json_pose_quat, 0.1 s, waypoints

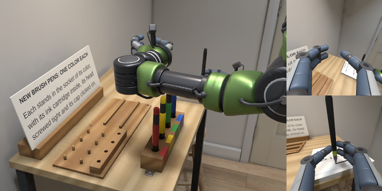R 345 -360 65, 97 -26 -1, -26 -97 1, 7, tips 0 -12 145, 12 12 146, -12 12 146. L 479 -98 270, 42 -91 0, -91 -42 0, 30, tips 0 24 145, 12 -23 147, -12 -23 147. Base. Camera 193 777 585, 29 -83 -47, -94 -33 1
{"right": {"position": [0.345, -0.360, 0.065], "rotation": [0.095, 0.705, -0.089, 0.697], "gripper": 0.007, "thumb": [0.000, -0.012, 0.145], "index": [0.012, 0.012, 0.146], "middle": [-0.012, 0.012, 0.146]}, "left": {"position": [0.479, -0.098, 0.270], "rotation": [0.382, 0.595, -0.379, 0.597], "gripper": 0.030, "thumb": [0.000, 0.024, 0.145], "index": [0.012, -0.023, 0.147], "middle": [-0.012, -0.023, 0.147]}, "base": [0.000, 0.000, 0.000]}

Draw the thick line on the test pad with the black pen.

{"right": {"position": [0.345, -0.349, 0.065], "rotation": [0.094, 0.708, -0.090, 0.694], "gripper": 0.000, "thumb": [0.000, 0.003, 0.138], "index": [0.012, -0.002, 0.140], "middle": [-0.012, -0.001, 0.140]}, "left": {"rotation": [0.378, 0.595, -0.383, 0.597], "middle": [-0.012, -0.022, 0.146]}, "base": [-0.001, 0.000, 0.000]}
